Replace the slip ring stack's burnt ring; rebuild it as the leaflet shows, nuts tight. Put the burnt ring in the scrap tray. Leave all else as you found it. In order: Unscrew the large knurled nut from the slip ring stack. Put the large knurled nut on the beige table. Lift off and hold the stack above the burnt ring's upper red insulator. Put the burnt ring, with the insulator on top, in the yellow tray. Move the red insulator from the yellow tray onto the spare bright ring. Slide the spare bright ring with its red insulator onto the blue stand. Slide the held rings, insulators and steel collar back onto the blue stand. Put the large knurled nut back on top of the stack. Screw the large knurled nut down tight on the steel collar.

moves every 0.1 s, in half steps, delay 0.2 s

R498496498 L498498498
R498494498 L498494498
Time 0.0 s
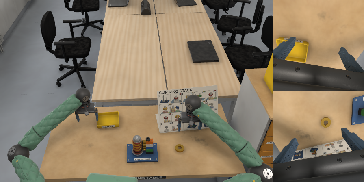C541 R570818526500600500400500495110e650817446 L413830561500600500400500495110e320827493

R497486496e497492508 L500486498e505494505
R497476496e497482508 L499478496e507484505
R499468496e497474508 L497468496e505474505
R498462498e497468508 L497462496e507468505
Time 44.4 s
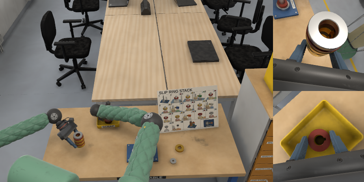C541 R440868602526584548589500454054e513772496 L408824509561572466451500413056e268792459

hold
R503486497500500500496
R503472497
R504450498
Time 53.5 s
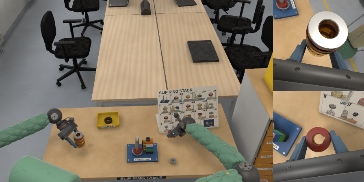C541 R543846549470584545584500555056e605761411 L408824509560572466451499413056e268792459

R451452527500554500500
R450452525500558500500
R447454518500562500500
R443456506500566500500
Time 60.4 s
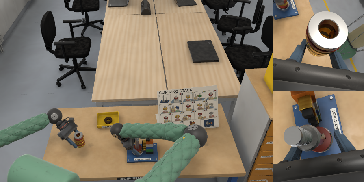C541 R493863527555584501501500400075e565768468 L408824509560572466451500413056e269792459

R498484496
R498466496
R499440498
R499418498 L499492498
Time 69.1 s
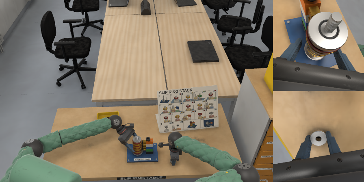C541 R547874509500600500502500600037e605765409 L491859527560572466451499413080e346809487

R493448494500496500500 L469462514
R487430491499488498500 L456446520
R465420481499472498500 L449436523
R443416471500456500500 L444434528e477468506
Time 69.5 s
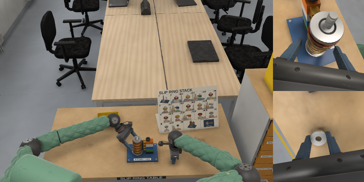C541 R547867509500600500500500600037e606763406 L486853530560572466451500413080e340805487

R429422460500442500500 L440434523
R421424457500434500500 L435432517
R417424457498430501500e492484521 L423434504
R416424461498430501500e488480532 L414436491
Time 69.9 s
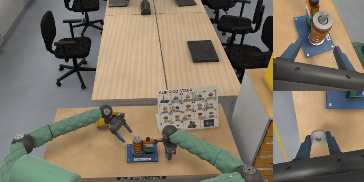C541 R534850502500600501464499593037e607761404 L474839536561572466451500413080e330798488

R420432475498430501500e486478542 L419448482
R426440492498430501500e481478555 L432456481
R436450514500430500500e473478567 L454470486
R439458530500428500500e469478576 L472480491
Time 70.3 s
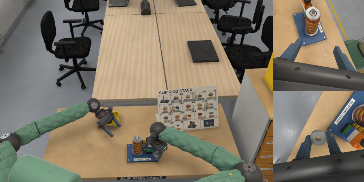C541 R516835496500600500421500561037e605757410 L456827534561572466451500413080e314793485

R447466548500432500500e461480584 L489492494
R450468563500430500500e457474588
R452474573500430500500
R455478575501432502500
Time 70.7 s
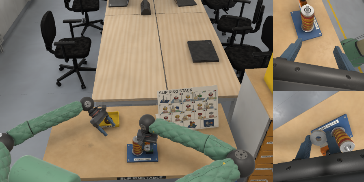C541 R504826504500600500401500511037e598751426 L452824533560572466451499413080e311792484

R460482571501438502500
R465492562502446499500e455490569
R473512547502458499500
R483528530502470499500
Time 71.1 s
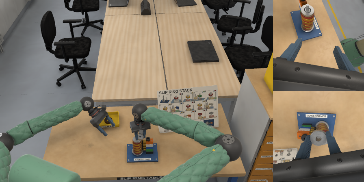C541 R495823521500600499407499462037e589748441 L451824533560572466451499413080e311792484

R491530515502484499500
R497522503
R497508499
hold
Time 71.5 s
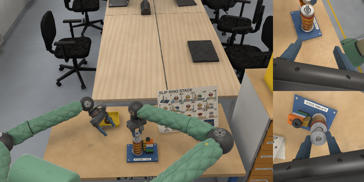C541 R492830527500600500416500445037e586750445 L452824533560572466451499413080e311792484

R498496496
hold
hold
hold
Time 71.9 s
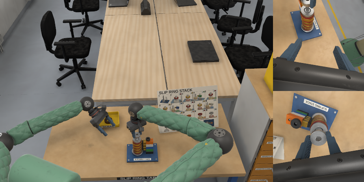C541 R492830527500600500416500446037e586750445 L451824533560572466451499413080e311792484

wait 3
R497498499
R496502500
R495504498 L497498499
R495506498
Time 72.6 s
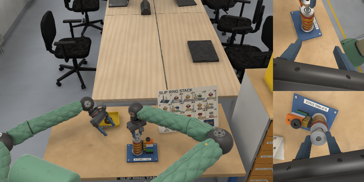C541 R492831527500600500416500446037e585750446 L451824533560572466451499413080e311792484

R497506499
R499506498
R498508496
R497508497
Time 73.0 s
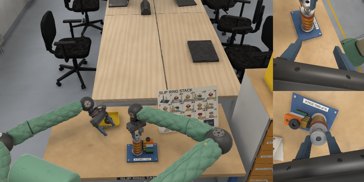C541 R491834527500600500416500446037e585751446 L451824533560572466451499413080e311792484

R497506499
R497504499
R497500497 L498496496
hold
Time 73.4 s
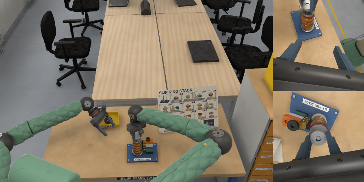C541 R491836527500600500416500446037e585752447 L451824533560572466451499413080e311792484

hold
R497498499501524502500e492500510
R497498499501554502500
R497498499500576500500
R497500499500590500500e493502510
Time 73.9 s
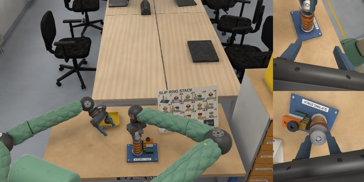C541 R491836527500600500410500457037e585751447 L451824533560572466451499413080e311792484

R497500499500596500500
R497500499500598500500
R497500499500598500500e495508509
R497500499500596500500
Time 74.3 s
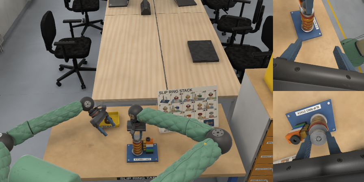C541 R491836527500600500403500523037e585752447 L451824533560572466451499413080e311792484

R497500499500582500500e493502510
R497500499500564500515
R497500499500536500512
R497500499500512500500
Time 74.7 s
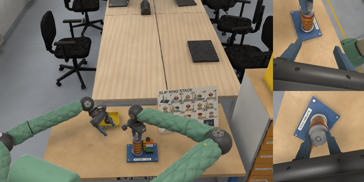C541 R491836527500600500441500581037e585751447 L451824533560572466451499413080e311792484

hold
L498496496
R505490502
R513488509
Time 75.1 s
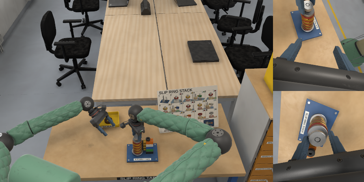C541 R491836528500600500446500584049e585752447 L451824533560572466451499413080e311792484

R515492513
R511496515
R504498509
hold
